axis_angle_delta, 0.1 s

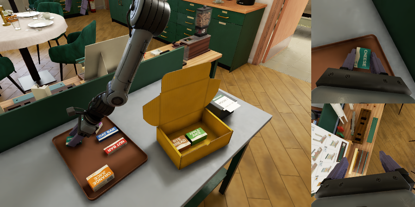R 571 -22 369, 20 46 -86, 95 -30 6, 94. L 393 567 24, 65 27 -71, 38 -92 0, 43. Base. Camera -7 1041 628, 10 -77 -63, -99 -13 0

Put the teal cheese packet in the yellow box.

left position: 0.0 0.0 1.1; gripper: 4.2
base: 0.0 0.0 0.0
